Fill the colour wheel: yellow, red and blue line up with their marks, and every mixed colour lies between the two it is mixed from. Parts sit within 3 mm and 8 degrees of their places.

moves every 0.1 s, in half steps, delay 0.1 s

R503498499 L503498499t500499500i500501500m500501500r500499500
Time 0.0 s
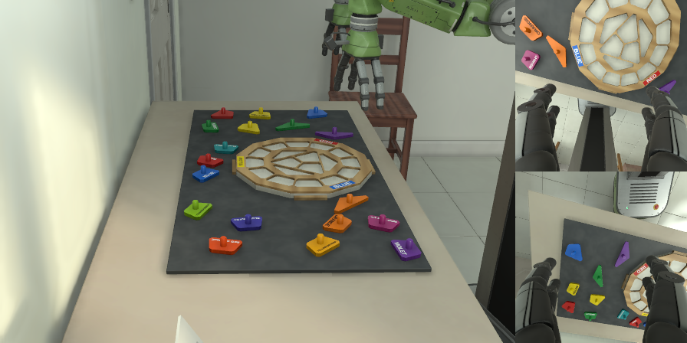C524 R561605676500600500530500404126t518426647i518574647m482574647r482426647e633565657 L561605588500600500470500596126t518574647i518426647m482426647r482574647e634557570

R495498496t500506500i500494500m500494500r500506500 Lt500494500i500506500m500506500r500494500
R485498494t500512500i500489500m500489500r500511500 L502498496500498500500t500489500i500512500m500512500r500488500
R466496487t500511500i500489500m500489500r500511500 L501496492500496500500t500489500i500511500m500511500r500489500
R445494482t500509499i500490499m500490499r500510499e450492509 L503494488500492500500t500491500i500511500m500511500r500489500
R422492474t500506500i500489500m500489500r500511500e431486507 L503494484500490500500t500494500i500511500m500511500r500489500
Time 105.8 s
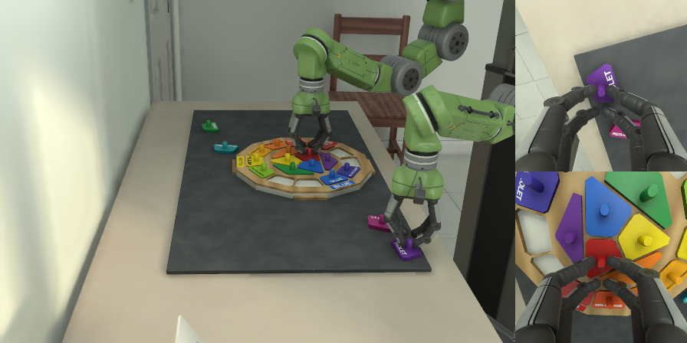C524 R536647611500600500401500489016t518484647i518516647m482510644r482490645e597610649 L577650506500600500403500523013t518515646i518486646m482490646r482510646e637601553

R502472501m500508502r500491502 L502492501t500474486i500536478m500533478r500467478
R502466501m500505501r500495501 L501484503500498500500t500474486
R499468502 L499470508500492500500m500529481r500471481
R496474505r500498500 L497458516500484500500
R488484508 L492454527500470500500t500476487i500533480m500528482r500472482
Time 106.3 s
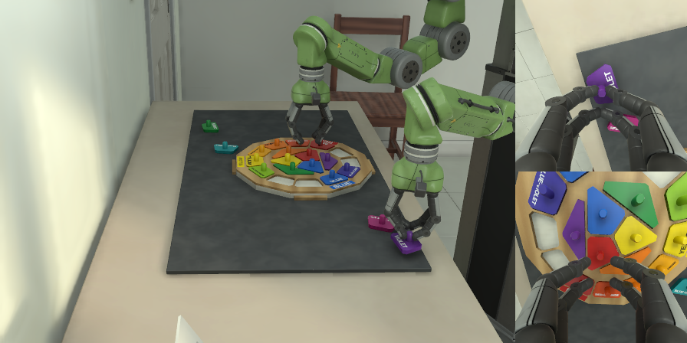C524 R535639611500600500401500489027t518478647i518522647m482521646r482480647e597605649 L577646507500600500402500519006t518512645i518490645m482495643r482505643e637600553

R481494509500498500500 L489456539500456500500
R471500511 L484464552500444500500t500477487i500532481m500527483r500473483
R464500512 L481472564500436500500e495490522
R461498514500498500500 L478484574501432498500e499486528
R459498515 L479492578501432498500e500488529
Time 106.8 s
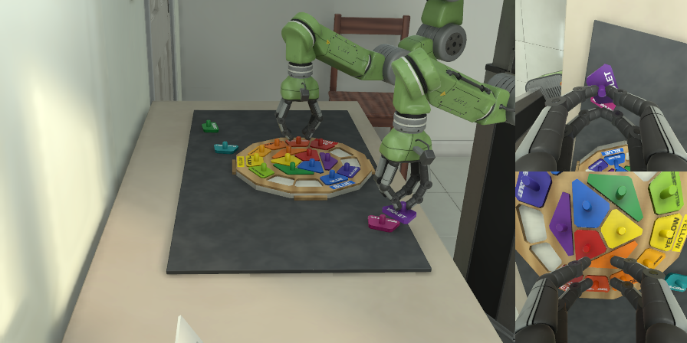C524 R528638613501600500401501488028t518478647i518522647m482521646r482479647e592603648 L573636520500600499404499471006t518511645i518489645m482495643r482505643e636597557

R458498516499498502500 L481498579502432501500e499498528
R456498516499498502500 L479500576502432501500e498502525
R456498516 L480498574502432501500e496502524
R456498516499498502500e479498497 L483498573500432500500e495502522
R457498514e485494500 L483500573500432500500e495504522
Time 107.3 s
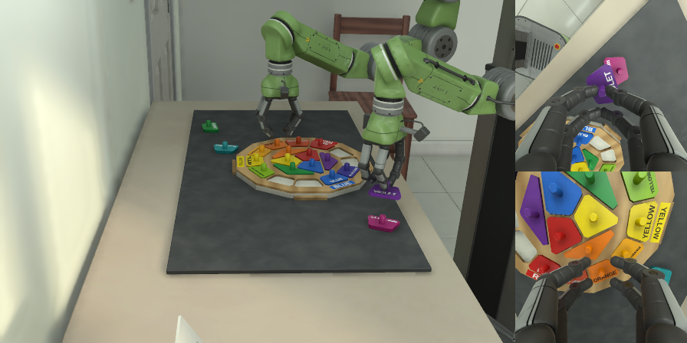C524 R516638617501600500401501486028t518478647i518522647m482521646r482479647e583601647 L567636540500600499439500420006t518511645i518489645m482495643r482505643e636596565

R457496514500498500500 L483498573502432501500e493502521
R457498514e476488496 L486498572502432501500e493500521
R456498516499498502500 L488498571502432501500
R458498516499498502500 L488500571502432501500e493500521
R459498515 L490500572502432501500e493494521
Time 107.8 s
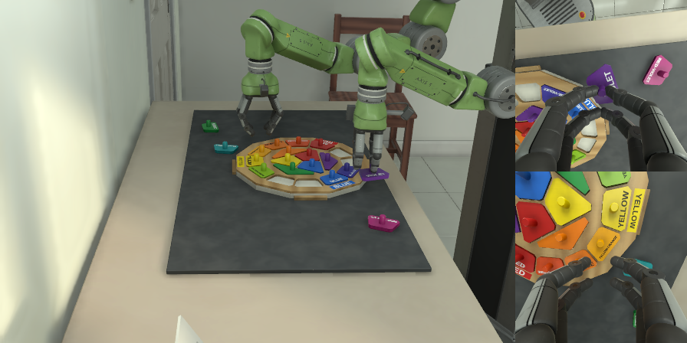C524 R503638621500600500401500484028t518478647i518522647m482521646r482479647e574598646 L562636560500600500498500400006t518511645i518489645m482495643r482505643e635597571

R457498514499498502500 L492498573500432500500
R457498514 L493498571500432500500e490496522
R457496514502498501500 L492498573502432501500i500531482m500526484
R459496515 L495500572502432501500e491494520
R461498514499498502500 L497502566502432501500e493494521
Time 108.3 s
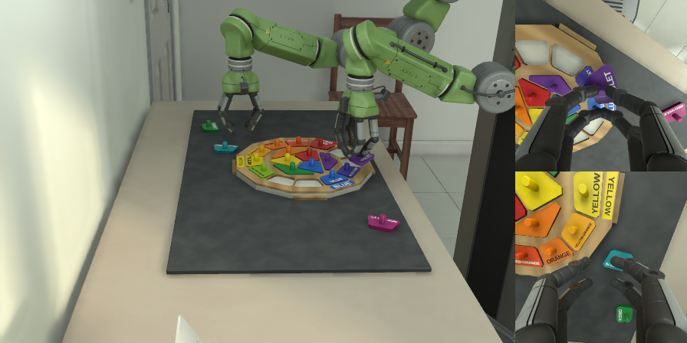C524 R491638624501600500402501482028t518478647i518522647m482521646r482479647e564593646 L559636579500600499557499418006t518511645i518489645m482495643r482505643e633596577

R465498511 L499502561502432501500
R472502509499498502500 L502510551502438501500
R479504508e487490501 L502514540502448501500e494516513
R487516505 L504524526500462500500
R493524501 L504528515500476500500t500478488r500474484
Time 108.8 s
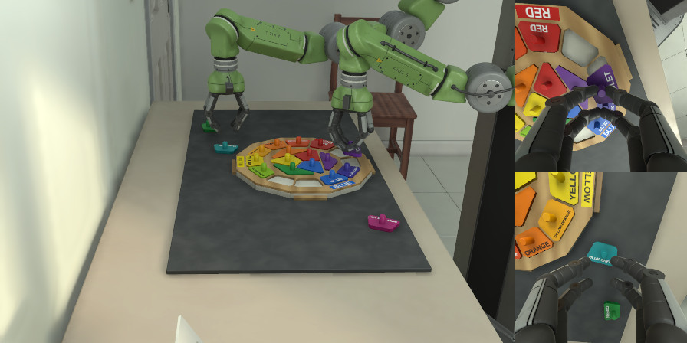C524 R482640627500600500402500481028t518478647i518522647m482521646r482479647e557589647 L559639593500600500591499459006t518511645i518489645m482495643r482505643e632598582

R500524500 L502524505
R503516499 L502518501
R503506499 L503508499501500503500
hold
hold
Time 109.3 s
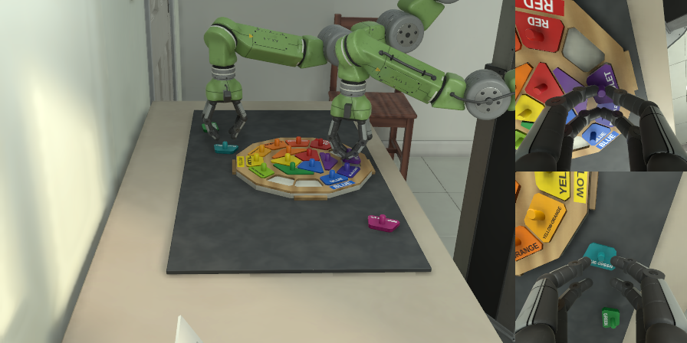C524 R481645627500600500402500481028t518478647i518522647m482521646r482479647e556590647 L559644595500600500594500466006t518511645i518489645m482495643r482505643e632602583

R504498500500498500500
Li500530483
hold
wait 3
R505496498 L503500497
hold
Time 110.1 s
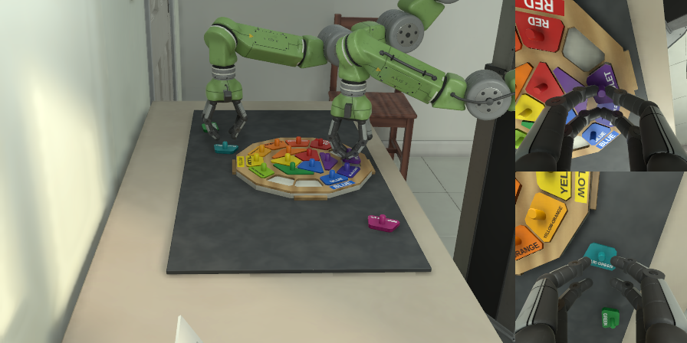C524 R482645627500600500402500480028t518478647i518522647m482521646r482479647e556590647 L559644595500600500594500466006t518511645i518489645m482495643r482505643e632602583

hold
hold
R500506500 L504504500
R500516500 L506510501500502500500
R502522501 L506514501
R502522501 L504514500
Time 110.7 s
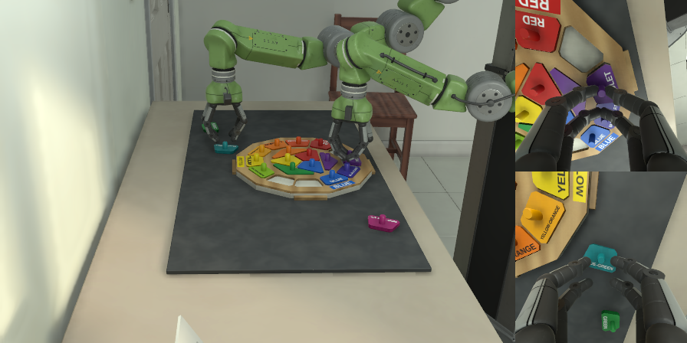C524 R482647627500600500402500480028t518478647i518522647m482521646r482479647e556591647 L559646595500600500594500465006t518511645i518489645m482495643r482505643e633603583

R504514500 L503510499
hold
Lt500479489i500532481m500525484r500475484
hold
Rt500504500i500497500m500498500r500503500 Lt500484492i500525487m500520489r500480489
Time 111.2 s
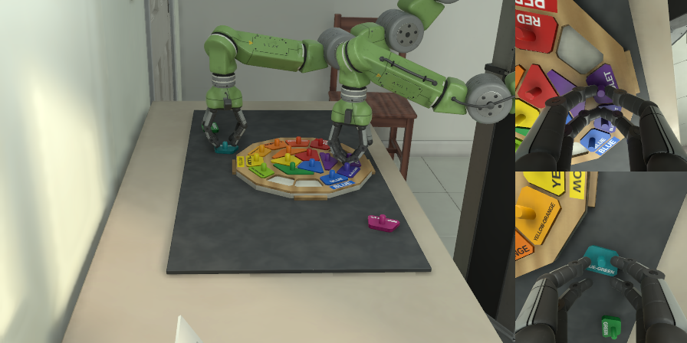C524 R482650627500600500402500480028t518478647i518522647m482521646r482479647e556592647 L559647595500600500594500465006t519511645i518489645m482495643r482505643e633605583

R502498501t500509500i500491500m500492500r500508500 Lt500494498i500509497m500507497r500493497
R502500501t500504499i500495499m500496499r500504499 L503498499t500501500i500499500m500499500r500501500
Rt500512495i500482493m500483493r500517493 Li500499500
Rt500504500i500496500m500497500r500504500 L503498499t500501500i500499500m500499500r500501500
Rt500497501i500503501m500500502 Lt500502500i500499500m500498500r500502500
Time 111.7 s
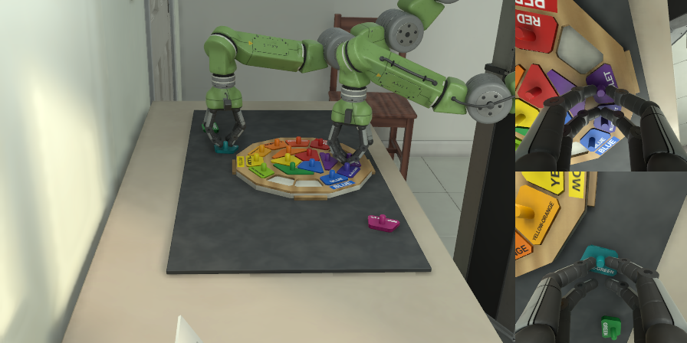C524 R481650627500600500402500480009t518487645i518512645m482509643r482491643e556592647 L559647595500600500594500465011t519513645i518486646m482493644r482507644e633604583

Rt500497501m500502503r500498503 L503496499t500506500i500495500m500493501r500507501
Rt500509496i500487495m500490496r500510496 L503490499t500508500i500492500m500490501r500511501
R503496499t500521490i500471486m500475486r500525486 L503480499t500505501i500494500m500490502r500510502
R503490499t500527485i500463477m500468478r500533478 L503470499m500493502r500508502
R503482499t500525486i500466478m500472481r500528481 L503466499t500501500m500495501
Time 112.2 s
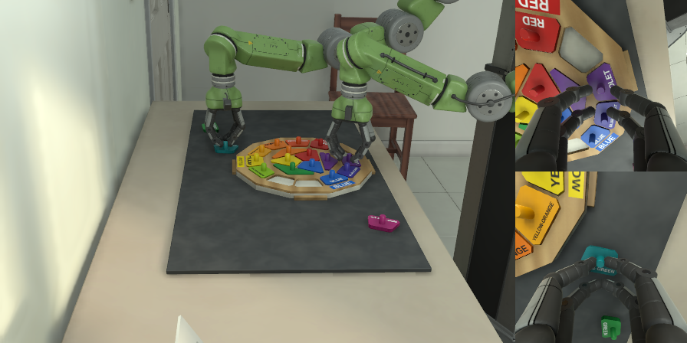C524 R481650627500600500402500480007t518488645i518511645m482505643r482495643e556592647 L559645595500600500594500465026t519521646i518479646m482482645r482518646e633603583

R506470496500494500500i500466479m500473483r500527482 L504468495500498500500t500501500
R508458492500484500500i500467480e497488497 L504472491500494500500e497474497
R509452484500468500500t500524487r500526483e499492497 L505482483500490500500r500501500e501476494
R514454478500454500500 L506492472500486500500
R520464469502444501500 L508498462500484500500
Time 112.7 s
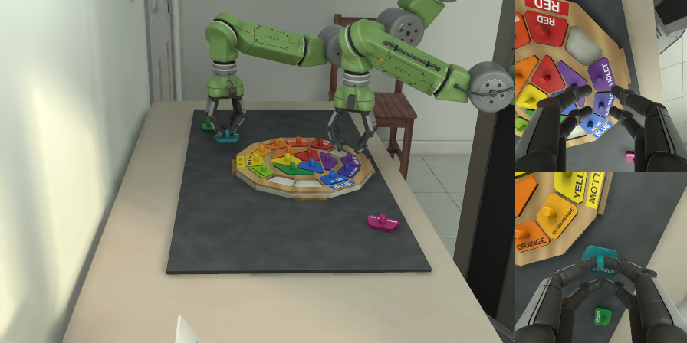C524 R483641625500600499407500464006t518488645i518511645m482505643r482495643e556590646 L560638592500600500596500470027t519521646i518479646m482479646r482521647e633597582

R524474460502436501500m500474484 L509498454500482500500
R529484454500432500500 L510498448500480500500
R534494452501432498500 L512500444500480500500
R535496450500432500500 L512500442500480500500
R536498448500432500500 L511500441500480500500
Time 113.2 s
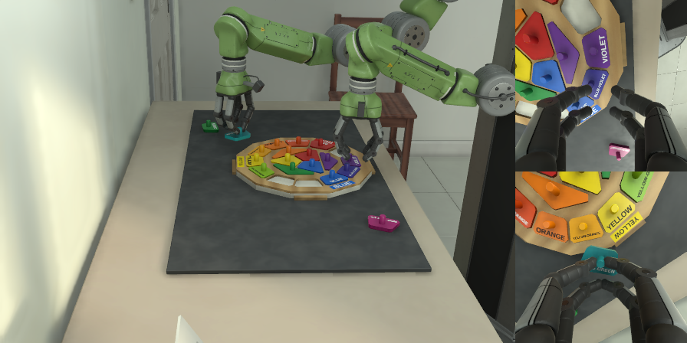C524 R489636614500600500443500418006t518488645i518511645m482505643r482495643e560589641 L562638579500600500599500488027t519521646i518479646m482479646r482521647e635598578

R539498447500432500500 L510500443498480499500
R540498448500432500500 L510498443498480499500
R540498448499432497500t500523488i500468481m500475484r500525484 L512498444500480500500
R540498448499432497500 L512498444500480500500
R542498449500432500500 L512498444498480499500
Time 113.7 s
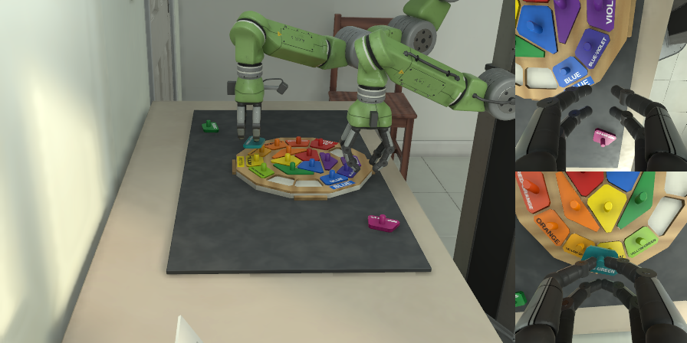C524 R499636600500600500503500400006t518488645i518511645m482505643r482495643e566589636 L564638564500600501600500506027t519521646i518479646m482479646r482521647e637599573

R544500450500432500500 L510498443497480501500
R546498450500432500500e510500487 L509500445499482502500e501492483
R546498450500432500500 L511500446500482500500
R547498448500432500500 L511498446500480500500
R549500449498432499500 L512498444500480500500
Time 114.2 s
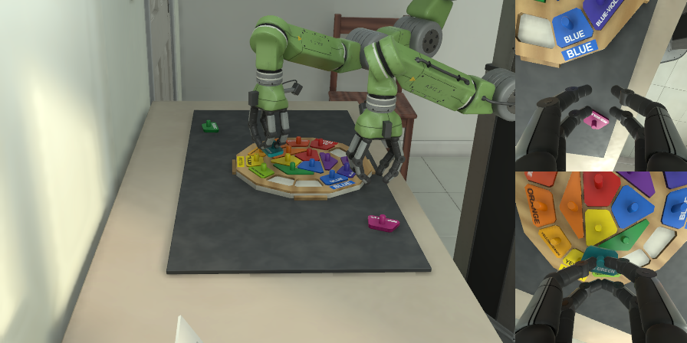C524 R511636586500600500562500422006t518488645i518511645m482505643r482495643e572589630 L567638548500600500597500524027t519521646i518479646m482479646r482521647e638598569

R550498452498434499500 L510498443498480499500
R551498455500434500500 L509500445498480499500
R550498456500432500500 L508498447499480502500
R549500458500432500500 L510498448499480502500
R548500460500432500500 L509498449498480499500
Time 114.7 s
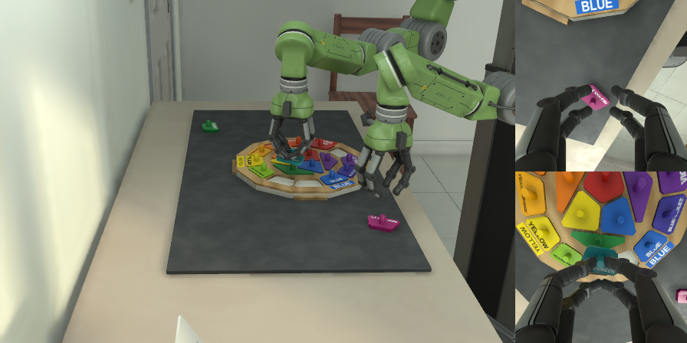C524 R524636573500600500596500473006t518488645i518511645m482505643r482495643e579588625 L569638533500600501591500542027t519521646i518479646m482479646r482521647e636598563

R546504466500434500500 L509500454498480499500
R538508473498440499500 L507502464499482502500
R530516481498448499500 L508506473500486500500
R522524490500462500500 L505516483498490499500
R513528495500478500500 L504526491498494499500
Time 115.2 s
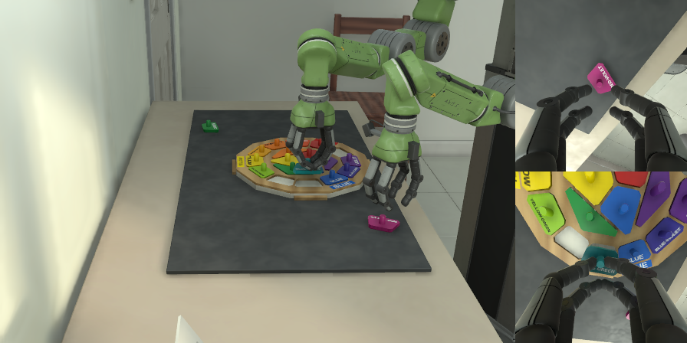C524 R534639565500600500596500528006t518488645i518511645m482505643r482495643e585588622 L571639522500600501583499556027t519521646i518479646m482479646r482521647e635599559

R505524498500490500500 L501524498
R502516501 L500516500499498502500
R501508503
hold
hold
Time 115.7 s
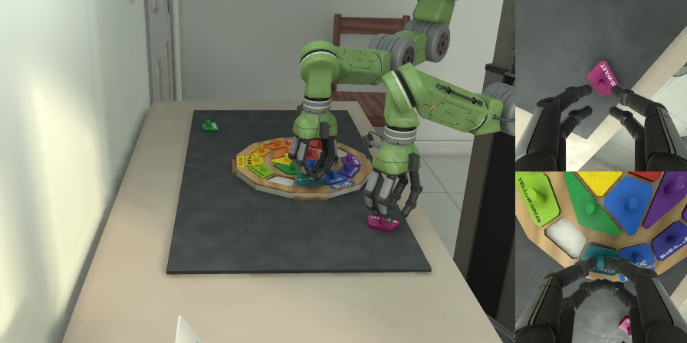C524 R535644564500600500594500534006t518488645i518511645m482505643r482495643e586590622 L571644521500600500582500558027t519521646i518479646m482479646r482521647e635602558

hold
hold
hold
R500500504 L500498504
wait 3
R499500502500504500500 L501502503
R499502502500510500500 L501506503
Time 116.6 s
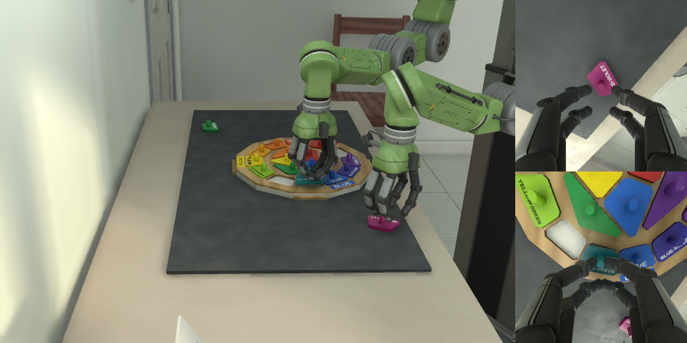C524 R535644565500600500594500534006t518488645i518511645m482505643r482495643e586590622 L571644522500600500582500558027t519521646i518479646m482479646r482521647e635602559

R499504502500510500500 L501512503
R499508502500508500500 L501518503
R499510502 L501520503
R501510503 L502520501
L502512501
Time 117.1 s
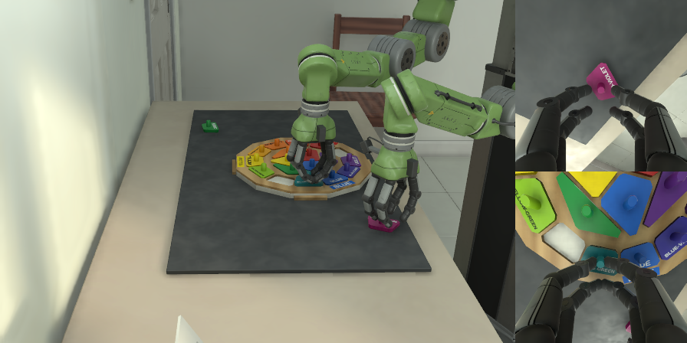C524 R534646565500600500596500527006t518489645i518511645m482505643r482495643e585591622 L570648522500600500581500558027t519521646i518479646m482479646r482521647e636605559

Rm500475485
R502500501 L501498503
Rt500522488
Rt500517492i500475487m500481489r500519489 Lt500498500i500502500m500502500r500497500
R501498503t500506498i500491497m500493497r500507497 L502500501t500493500i500507500m500507500r500492500
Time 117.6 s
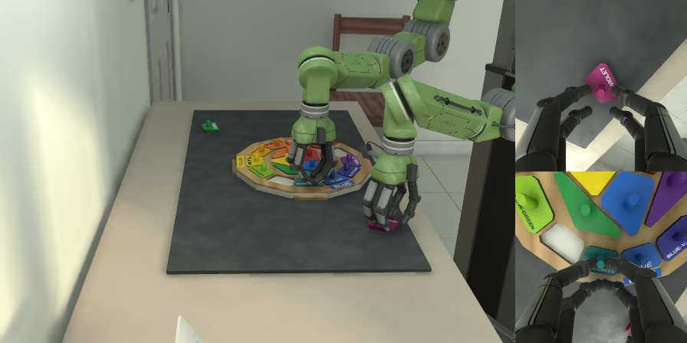C524 R534647565500600500596500528006t518489645i518511645m482505643r482495643e585592622 L571650522500600500582500558027t519521646i518479646m482479646r482521647e636606559

Rt500499500i500501500m500501500r500499500 L500502500t500496500i500502500m500502500r500498500
R501498503t500499500r500499500 Lt500493498i500511497m500511497r500489496
Rt500499500i500501500m500501500r500499500 Lt500499500i500501500m500501500r500498500
Rt500498500i500501500m500502500r500499500 Lt500497501i500503501m500503501r500497501
R501496503t500494500i500505500m500507501r500493501 Lt500503502i500497502m500501502r500499502
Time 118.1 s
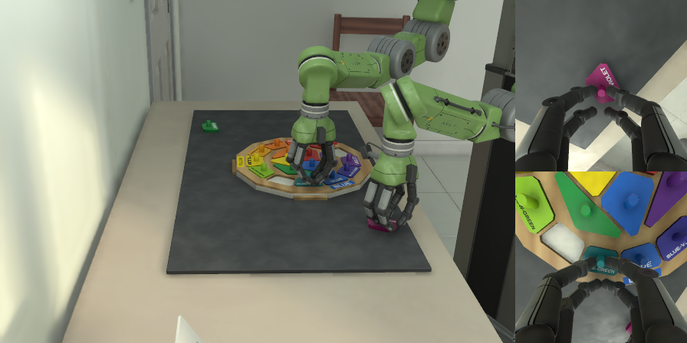C524 R534647565500600500596500528011t518486646i518513646m482508644r482493644e585592622 L570650522500600500582500558012t519514645i518487645m482487645r482512645e636606559

R502488501t500493500i500508500m500510502r500489502 Lt500503501m500503501
R502480501m500510502r500489502 L502496501t500490496i500514494m500513494r500486494
R502470501i500504501m500507502r500492502 L502490501t500496500i500503500m500502500r500499500
R500466504m500504501 L501484503t500495498i500507497m500507497r500493497
R498468510500496500500m500503501 L500470509500502500500t500486493i500521490m500518491r500482491
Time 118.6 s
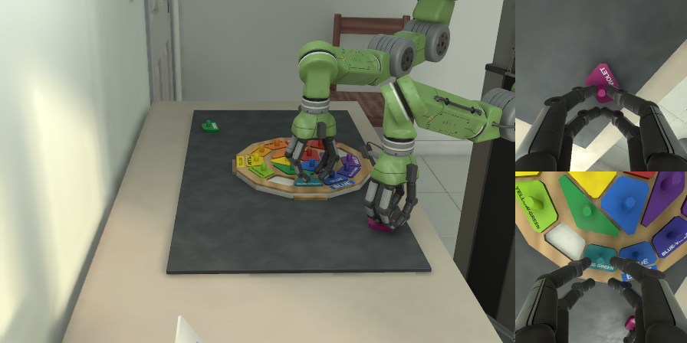C524 R534643565500600500596500528026t518479646i518521646m482519646r482481646e585590622 L570650522500600500582500558010t519513646i518488646m482493645r482507645e636606559

R493474516500492500500r500498500 L500458515500504500500t500479488i500530482m500527483r500473483
R485484528500488500500r500499500 L497454527500508500500t500482491i500526486m500523487r500477487
R476494544500482500500 L494456539500510500500
R467498560500476500500 L493464551501512498500t500483492i500525487m500522488r500478488
R460498572500472500500 L491472564501514498500m500521488r500479488
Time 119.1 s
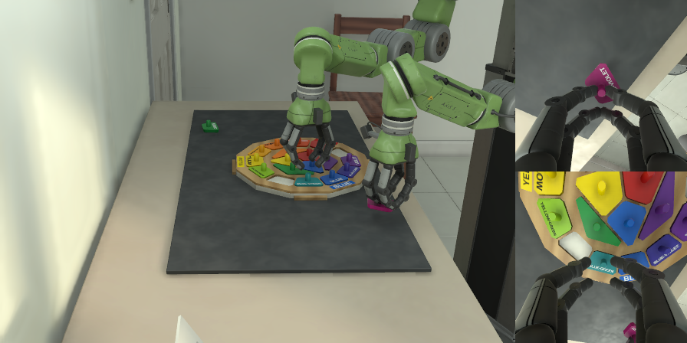C524 R531638570500600500593500536027t518479646i518522647m482521647r482479647e584588625 L570640527500600500584500554007t519512646i518489645m482495644r482505644e636600560

R452500584500472500500 L491484575500516500500t500484492i500524488m500521489
R449500591500472500500 L489492580500514500500
R446498592500472500500 L488496582500514500500t500484493i500523489m500520489r500480489
R446498592500472500500t500500501 L488498582500516500500t500485493
R444500591502472501500 L489500580502516501500i500522489m500519490r500481490
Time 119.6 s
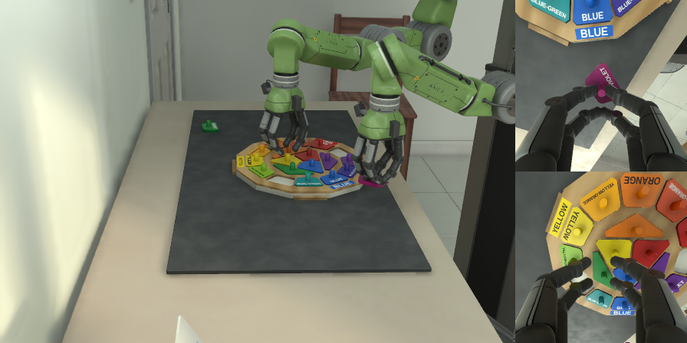C524 R517638592500600499581500559027t518479646i518522647m482521647r482479647e580587636 L566636546500600499591500542007t519512646i518489645m482495644r482505644e636599567

R446500592502470501500 L489498580502514501500
R446498592500470500500 L489498580502514501500
R444496591499472502500 L489498580500514500500t500486493i500521490m500518490r500482490
R446498592501472503500 L490500581500516500500t500486494m500517491r500483491
R446498592502472501500 L490500581503516499500i500520491
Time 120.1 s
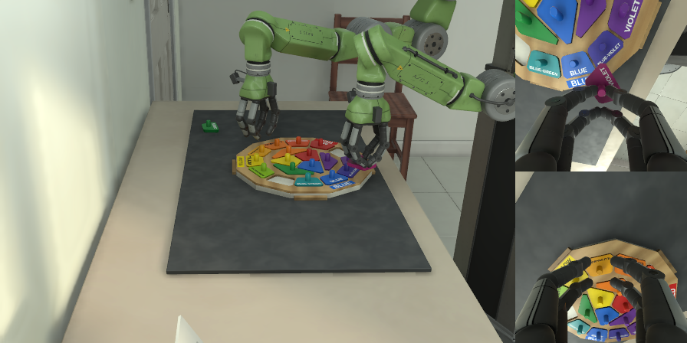C524 R502638617500600499562500578027t518479647i518522647m482521647r482479647e573584645 L563636568500600499596500529007t519512646i518489645m482495644r482505644e635600574

R446498592502472501500 L489498580502514501500
R445498590501472503500 L489498580502514501500
R445498590499472502500 L490498581502514501500t500487494i500519491m500516492r500484492
R445496590500472500500 L489498578500516500500t500488494i500518491m500515492r500485492
R449496587502472501500 L489500574500516500500i500518492m500515493
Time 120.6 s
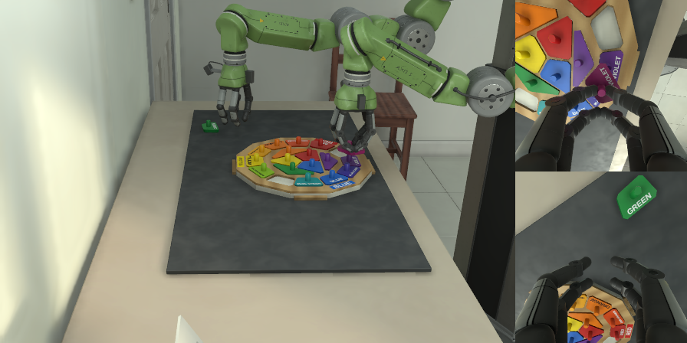C524 R487638641500600499540500592027t518479647i518522647m482521647r482479647e563579654 L559636590500600500599500515007t519512646i518489646m482495644r482505645e631600581

R455498578501472503500 L492504568502514501500t500488495i500517492m500514493r500486493
R463502564501474503500 L493510556502512501500i500518492m500515493r500485493
R472506549501478503500 L495516541502512501500
R482516531499484502500 L499522528502508501500
R491522520499490502500 L500526515502504501500t500488495i500517493m500514493r500486493
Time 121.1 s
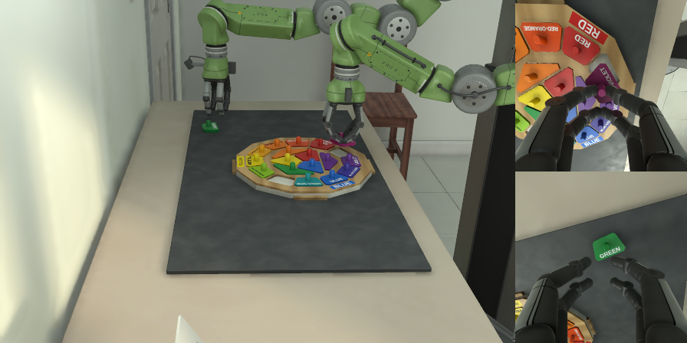C524 R474639661500600500516500599027t518479647i518522647m482521647r482479647e552573663 L556639607501600499600499502008t519512646i518489646m482494645r482505645e627601588

R499522508 L501524507t500489495i500516493m500513493r500487493
R502516501502500501500 L504516502i500515494m500512494r500488494
L504508500t500490496i500514494
R503500499 L503502497m500511495
Lr500489495
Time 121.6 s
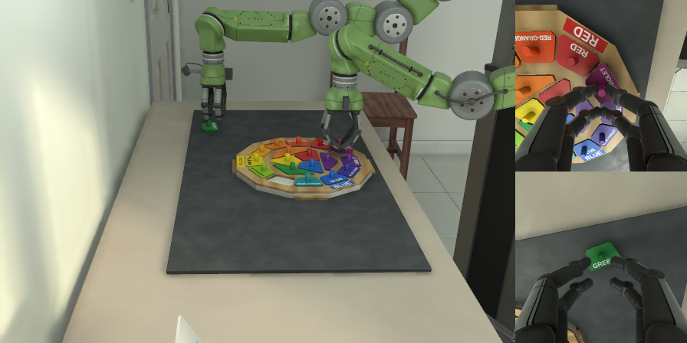C524 R473644663500600500512500599027t518479647i518522647m482521647r482479647e550574664 L556644609500600500600500501008t519512646i518489646m482494645r482505645e627605589

Lt500491496
L503498499500502500500
Li500513495m500510495r500490495
R505496498 Li500512495
R508496497
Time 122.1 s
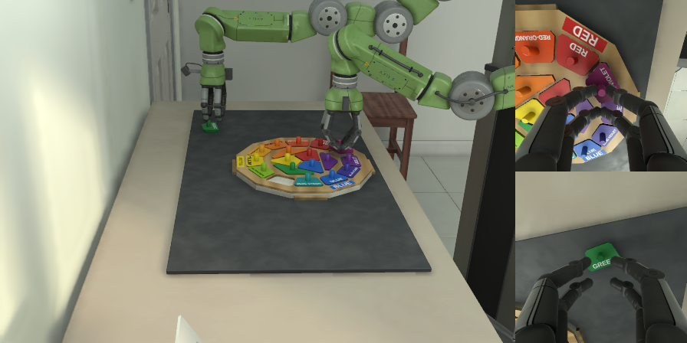C524 R472645663500600500512500599027t518479647i518522647m482521647r482479647e550574664 L556644609500600500600500500008t519512646i518489646m482494645r482505645e627605588

Lt500492496
hold
hold
R503508497e498520499 L503502499500502500500t500490496i500515493m500512494r500488494
R503516497 L503506499500504500500t500488495i500517492m500514493r500486493
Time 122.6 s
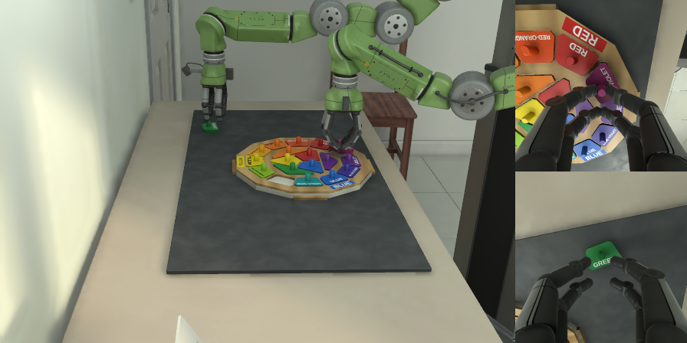C524 R473644663500600500512500599027t518479647i518522647m482521647r482479647e550574664 L556644609500600500600500500008t519512646i518488646m482494645r482505645e627605588

R503514497 Lr500485492
R503500499 Li500517492m500515492
L503500499m500515493
hold
hold
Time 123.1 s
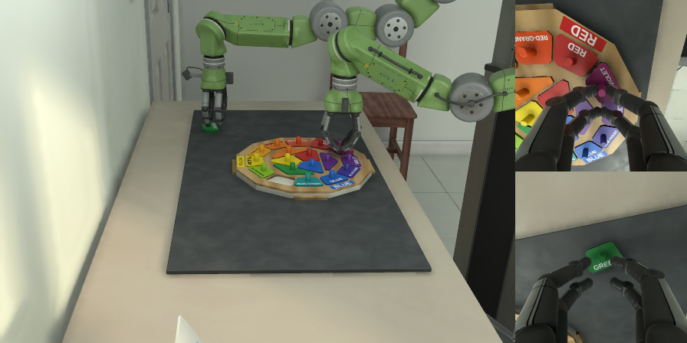C524 R473647663500600500512500599027t518479647i518522647m482521647r482479647e551578664 L556645609501600500600499498008t519512646i518489646m482494645r482505645e626606588

R502502501 L503502499
R499506502e495508502 L503506499499502502500
R501508503e495516502 L503510499e499506502
R502508501e497514501 L502510501e502500501
R504504500e498506499 L503506499e500498500
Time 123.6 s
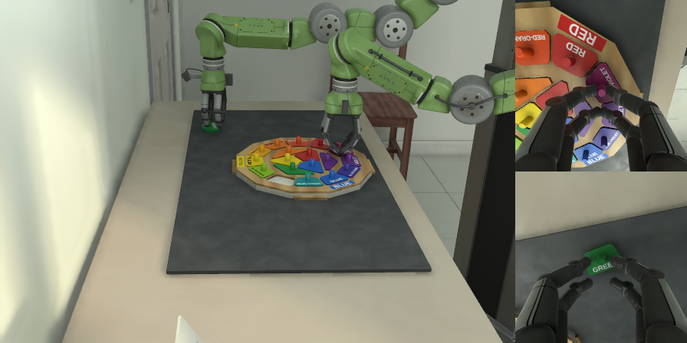C524 R473649663500600500512500599027t518479647i518522647m482521647r482479647e550580664 L556647609500600500600500497008t519512646i518489646m482494645r482505645e627607588

Re498502499 Le498500499
Li500516493m500514493r500486493
hold
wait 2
R503500499t500506500i500494500m500494500r500506500 L503498499t500494498i500508497m500507497r500493497
Ri500489500m500490500r500510500 Lt500499500i500501500m500501500r500499500
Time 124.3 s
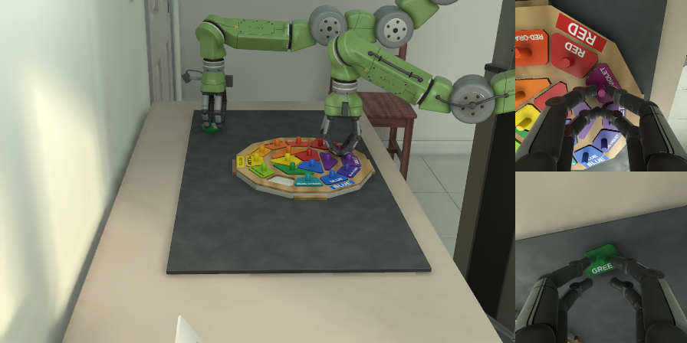C524 R473650663500600500512500599027t518479647i518521647m482521647r482479647e550581664 L556647609500600500600500497008t519512646i518489646m482494645r482505645e627607588

Rt500506500i500494500m500495500r500505500 Lt500501500i500499500m500499500r500501500
R504498500t500506500i500494500m500494500r500505500e500510500 Lt500501500i500499500m500499500r500501500e497498501
Rt500505498i500494498m500494498r500506498 Lt500502499i500498499m500498499r500502499
Rt500514494i500480491m500480491r500520491 L503496499t500503500i500498500m500497500r500502500
Rt500521488i500469482m500471483r500529483 L503488499t500508500i500492500m500488500r500512500
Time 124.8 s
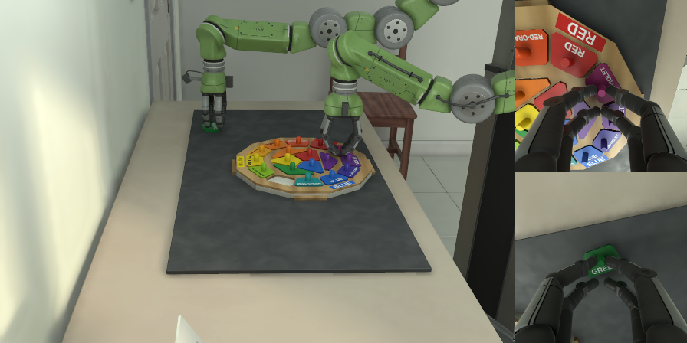C524 R473650663500600500512500599009t518487647i518513647m482510646r482490646e550582664 L556647609500600500600500497013t519515646i518486646m482492645r482508645e627607588

R503496499t500519490i500472484m500478487r500522487 L503480499t500506500m500488501r500512501
R503490499t500518491i500474486m500481490r500519490 L502470501t500503500r500510501
R503482497t500517492m500482490 L503464499i500498501m500495501
R509468491500506500500i500475487r500518491e504500495 L504466491e499470497
R513458480500516500500m500482491 L508472482
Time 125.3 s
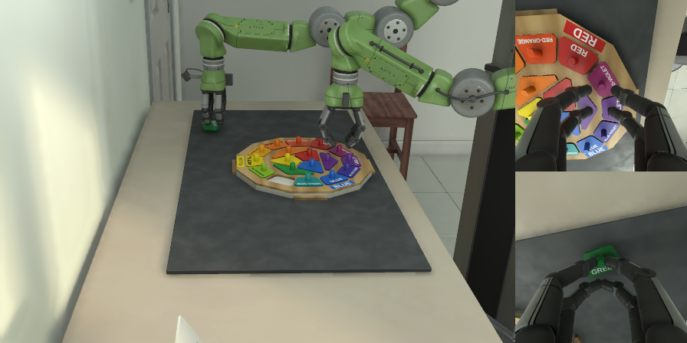C524 R473648663500600500512500599007t518489646i518511646m482505643r482495643e550581664 L556641608500600500600500497027t519521646i518479646m482480646r482520646e627603589

R521452463500532500500t500516493i500476488m500483491r500517491 L513484466r500501500
R529456445500544500500 L517494451
R537464422500556500500t500515493i500477489m500484492r500516492 L522498431
R544472406500564500500i500478490m500485493r500514493 L526498415500498500500
R549484395501568498500t500514494i500479490m500486493 L530500402
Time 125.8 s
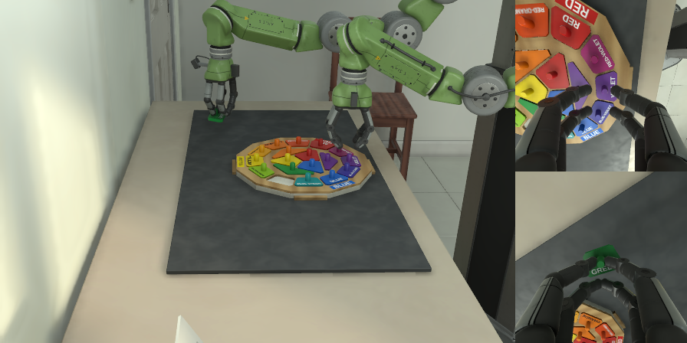C524 R479637649499600500549501587007t518488646i518511646m482505644r482495644e555584658 L559638596500600500600500497027t519521646i518479647m482479646r482521646e631600584

R552494387501568498500i500480491m500487494r500513494 L533500395
R553498386500568500500t500513494i500481491m500488494r500512494 L532500392
R552498387498568499500t500512495i500482492m500489495r500511495 L532498392
R550498391498568499500t500511495r500510495e519508452 L532498392
R550498391498568499500i500483492m500490495 L532498394
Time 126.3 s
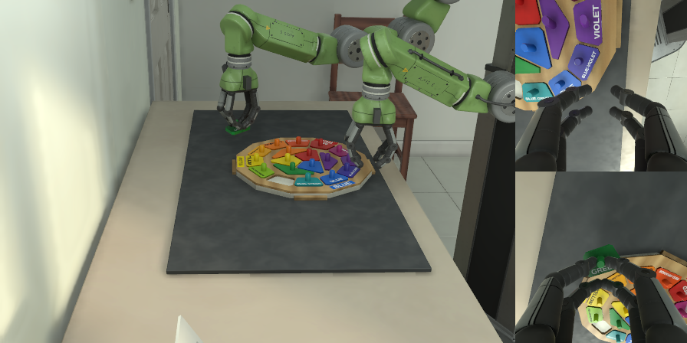C524 R493636619499600500591501542008t518488646i518512646m482506644r482494644e564590645 L568638568499600500600501498027t519521646i518479647m482479646r482521646e640601575

R550498391500568500500i500484493 L532496394498498499500
R549500393501568498500m500491496r500509496 L534496393
R549498395498568499500t500511496 L534494393
R548498397498568499500 L532494392
R546500405498568499500 L532492394
